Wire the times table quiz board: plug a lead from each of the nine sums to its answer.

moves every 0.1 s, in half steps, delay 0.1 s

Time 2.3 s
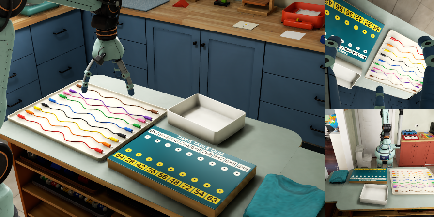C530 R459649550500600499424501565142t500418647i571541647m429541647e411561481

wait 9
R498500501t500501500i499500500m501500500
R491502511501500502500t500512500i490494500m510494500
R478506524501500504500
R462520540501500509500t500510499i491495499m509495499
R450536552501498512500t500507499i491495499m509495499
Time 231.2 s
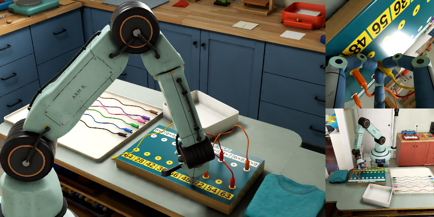C530 R520706521502570571510429569011t500486632i512506632m488506632e483581480

R498502505489500501500
R497504506479500503500
R498504505472500504500
R500504504474500503500
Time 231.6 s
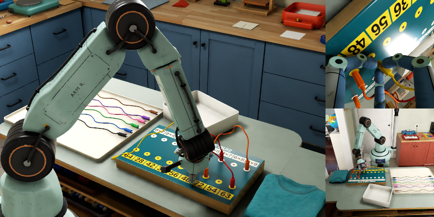C530 R520707521501577564511437577011t500486632i512506632m488506632e480580482

R502504504
R503504501496500500500
R503504501
R501504502
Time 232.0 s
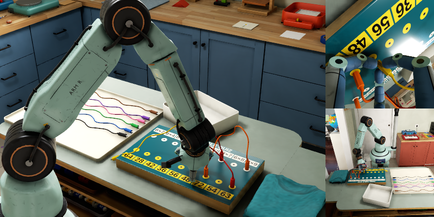C530 R520708522501583556512444582011t500486632i512506632m488506632e478578485

R500504500
R499506498
hold
R498504501t500503498i493497496m507497496
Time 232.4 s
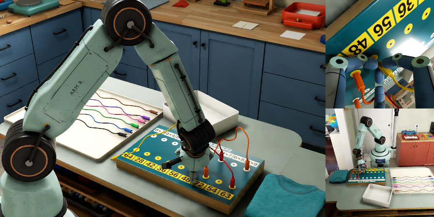C530 R520709522501583556511444582010t500488631i512506632m488506632e478579485

R500500500
Rt500502499
hold
hold
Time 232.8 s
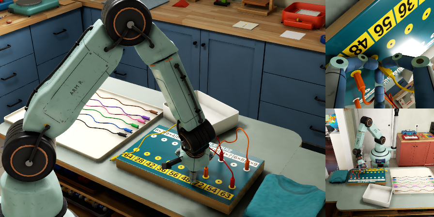C530 R520709522501583556511444582010t500488631i512505632m488506632e478579485

hold
hold
R498496501
R498492501
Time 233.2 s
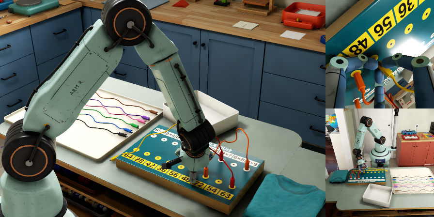C530 R520708522501583556511444582010t500488631i512505632m488506632e478579485

R500492500
hold
hold
hold
R495494496
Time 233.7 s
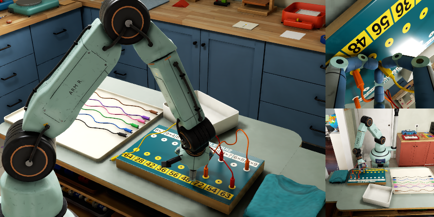C530 R520707522501583556512444582010t500488631i512505632m488506632e477578485

R490486490497500499500
R478476489489494497500
R464472492481484494500
R450474505467472490500
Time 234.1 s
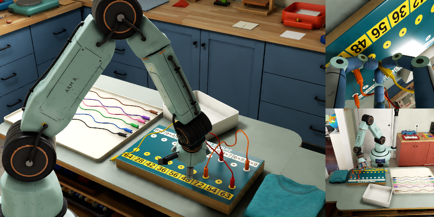C530 R517703520501586551508449586010t500488631i512505632m488506632e473575484

R444478515457464487500
R447480524454460487500
R454486528456460486500
R465492533459458484500
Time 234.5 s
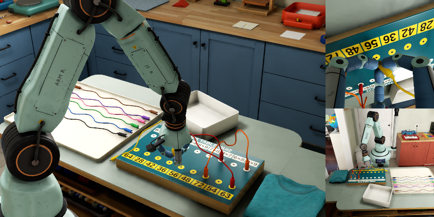C530 R505699522499597523479478595010t500488631i512505632m488506632e459567489

R478498539461456483500
R493504549460456481500
R504510557459454479500
R510514563457452476500
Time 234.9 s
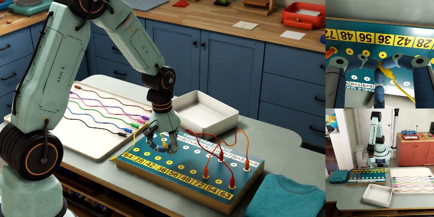C530 R501699531511599494448511585010t500488631i512505632m488506632e453567497

R511516562460452472500
R513520552465458474500
R512522539474468478500
R512524518485482485500
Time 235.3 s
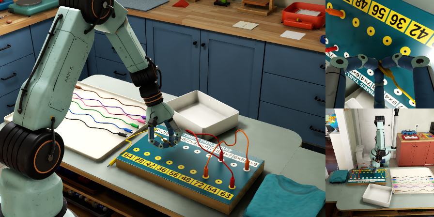C530 R504703543535590474430544556010t500488631i512505632m488506632e453576512

R511526503492492493500
R508520498
R505512497
R501506497
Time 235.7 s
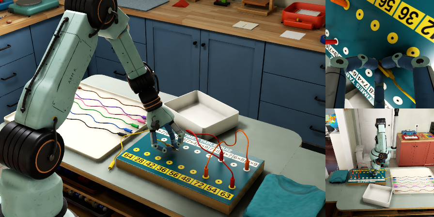C530 R507707545541587471429550549010t500488631i512505632m488506632e454581519

hold
hold
hold
R502502499
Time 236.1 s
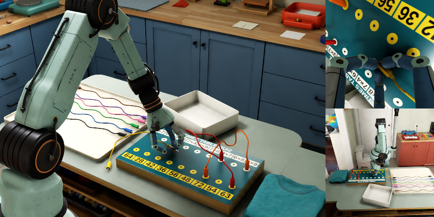C530 R507708544541587471429550549010t500488631i512505632m488506632e455581519

hold
R500506500
R500508500
R500508500
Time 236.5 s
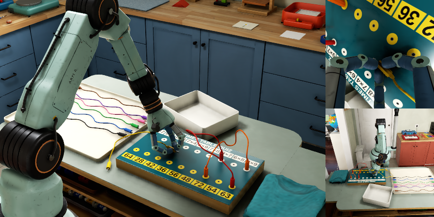C530 R507709544541587471429550549010t500488631i512505632m488506632e455582519

R500508500
R500506500
R500506500
R500506500
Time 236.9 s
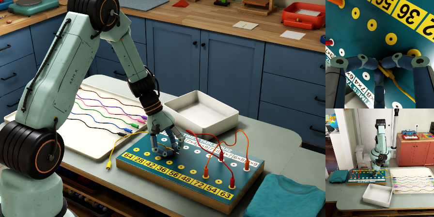C530 R507710544541587471429550549010t500488631i512505632m488506632e456583520

R500508500
R500500500
hold
hold
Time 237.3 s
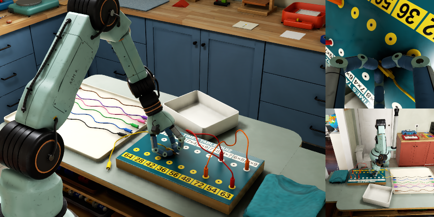C530 R507711544541587472429550549010t500488631i512505632m488505632e456583520

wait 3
Rt500502499i496499498m504499498
R500502500t500501500i499500500m501500500
Rt500498500i502501500m498501500
R500498500t500495500i504502500m496502500
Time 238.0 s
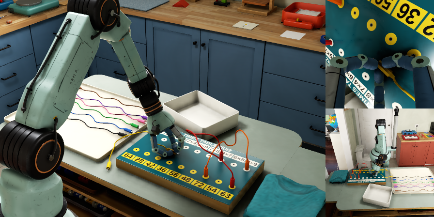C530 R507711544541587471429550549010t500488631i513505632m488506632e456583520

R500488500t500494500i504503500m496503500
R499480498
R501482493t500497501i502502500m498502500
R501488490
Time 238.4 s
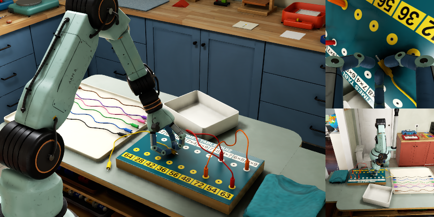C530 R507708544541587472429550549020t500482631i517508632m484508632e455582519

R501494493i501501500m499501500
Rt500499501
hold
Ri500501500
R501500502
R498500505500504500500
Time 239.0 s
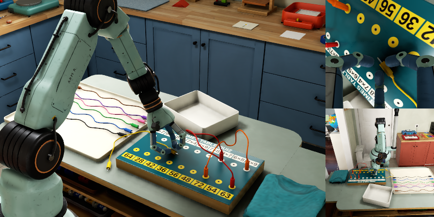C530 R507707543541587472429550549024t500480633i518509632m482509632e454580517

R496500509500508500500
R497500511500510500500m500501500
R498500513500510500500
R497502511500510500500
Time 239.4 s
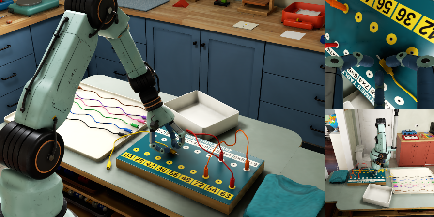C530 R506707544540587470431550553024t500480633i517510632m483510632e455581519

R498504508500516500500
R499508503500522500500
R501510502500516500500
R500512500
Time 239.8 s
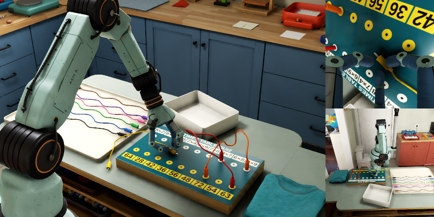C530 R506708546536587465438550561024t500480633i517510632m483510632e456584521

R500510500
R500506500
R500506500
R500508500
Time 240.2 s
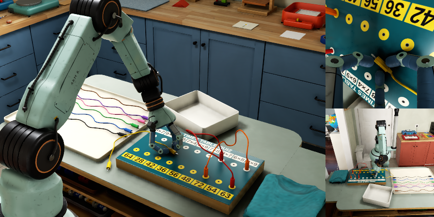C530 R506710546535587464440550562024t500480633i517510632m483510632e456585522

R500508500
R500506500
R500500500
Ri500501501m500501501
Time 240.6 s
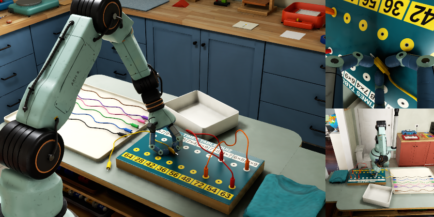C530 R506711546535587464440550562024t500480633i518509632m483509632e457586523

hold
hold
hold
hold
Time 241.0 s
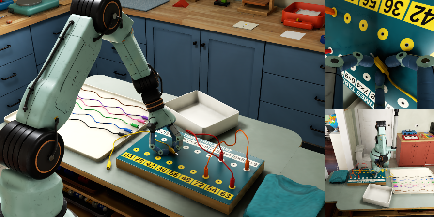C530 R506711546535587464440550562024t500480633i517510632m483510632e457586523

Rt500501500i499500500m501500500
R500502500t500503499i497499499m503498499
Ri496498498m503498498
Rm503498499
Rt500502499m502499499
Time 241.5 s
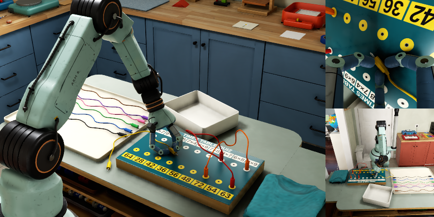C530 R506711546535587464440550562018t500482632i515508631m485508631e457586523

Rt500501500i499500500m501500500
hold
Rt500501500m501500500
R500498500
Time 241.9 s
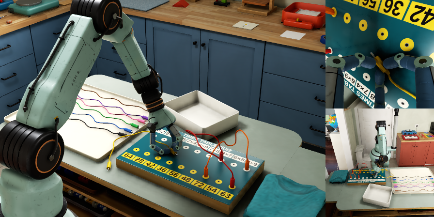C530 R506711546535587464440550562016t500483631i513508631m486508631e457586523

R500492500i499499500
R500486500
R499484498t500501500
R500486500m501499500
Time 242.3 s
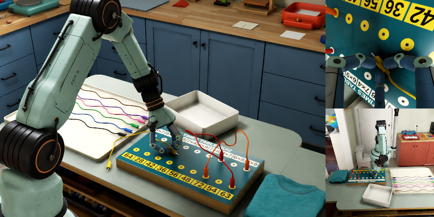C530 R506709546535587464440550562015t500484631i513508631m486508631e456584522

Rt500501500i499499500m502499500
Rt500501500i498499500
Rt500501500m502499499
R500498500t500502499i496498498m503498498
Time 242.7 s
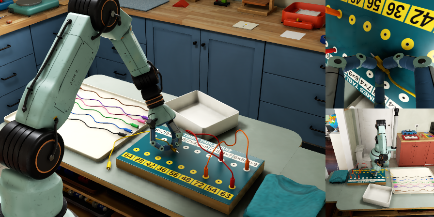C530 R506707546535587464440550562014t500485631i513507632m487507631e456584521

R501492497504502503500t500503499i495498497m505498498
R503484494510508506500i495498497m505498498
R507474485516514509500t500502499i494498497m506498497
R510464472526522513500
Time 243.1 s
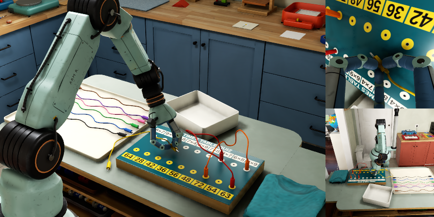C530 R506706545532588466440547565011t500488630i513506632m487506631e456582519

R510458456536530519500
R511460446542536523500
R511468437546538521500
R510476435548536517500
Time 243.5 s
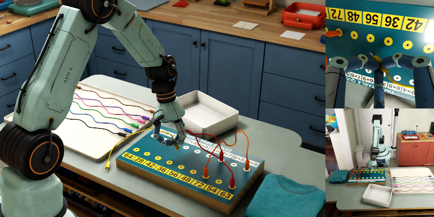C530 R508698537514598485452520586010t500489630i513505632m487506631e456572504

R507484437546532513500
R506492440543530513500
R505496443541528512500t500502500i493498496m506498497
R506500444544528510500
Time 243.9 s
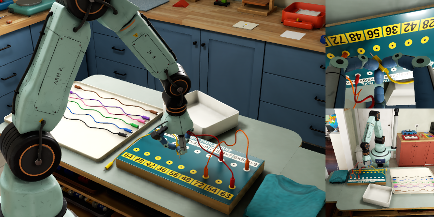C530 R509694524502598518475484595010t500489630i513505632m487506631e455566489

R505502447548528508500
R511506453548526508500m507498496
R518514470543522508500
R522524490537516505500
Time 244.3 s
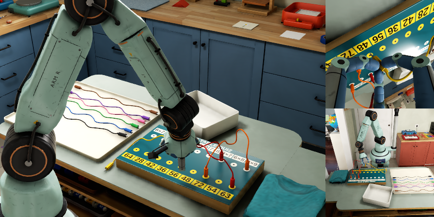C530 R511694513503586550497450587009t500490630i513505632m487506632e461566480

R527530512522510502500
R530530529510504501500t500501500
R526524536
R523516533
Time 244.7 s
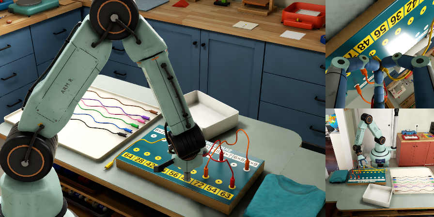C530 R516700515505576565506435575009t500490630i513505632m487505632e474574478

R515508524
R508504514
R506502506
hold
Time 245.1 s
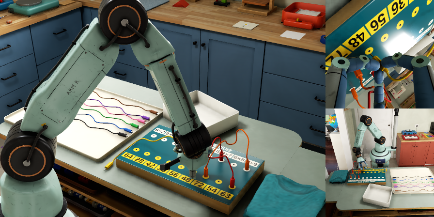C530 R520702520505576565506434575008t500491630i513505632m487505632e477577481

R500500500
hold
R499500498503502501500
R498504496506502503500i492498496
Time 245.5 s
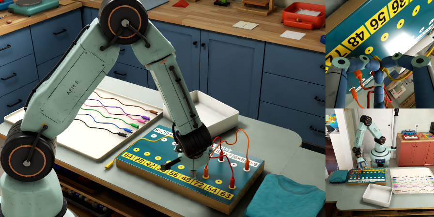C530 R520702520505575566506434575008t500491630i513505632m487505632e477577481

R497508495508500507500
hold
R500504500501500502500m508498496
R501506502
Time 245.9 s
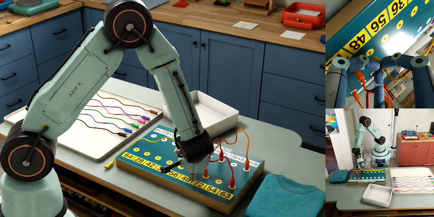C530 R520703519503573569509431572008t500491630i512504632m487506632e479578480

R501506502
R501504502t500501500m508497496
R501504502
R500504500
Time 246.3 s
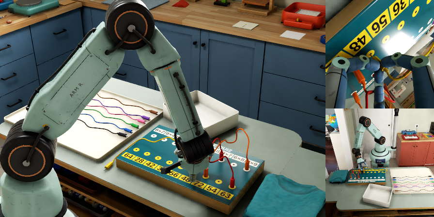C530 R520705520503573568509432572008t500491630i513504633m487505633e480579480

R502504499
R502504499t500501500
R500500500
hold
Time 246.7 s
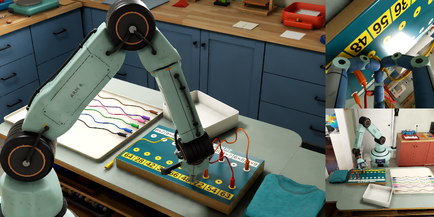C530 R520705520503573569509432572008t500492630i513504633m487506633e481580480

hold
hold
hold
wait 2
R500500500493504504500
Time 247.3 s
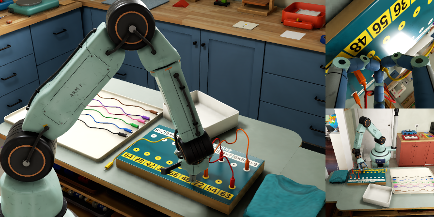C530 R520705520503573568509432572007t500492630i513504633m487505633e480579480

R500502500486508508500
R498504501474514512500t500499501i493499497m506498496
R498504501467518516500t500497502i496501498m503500498
R499504503463520516500t500495503i498502500m501501500
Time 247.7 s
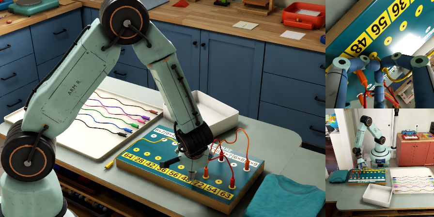C530 R520705520503582557519443580008t500491630i513504633m488506633e477577483

R499506503464522513500i499503500
R501506502466522512500i498502500
R501504502467522511500i498502500m502499499
R499504503470520507500
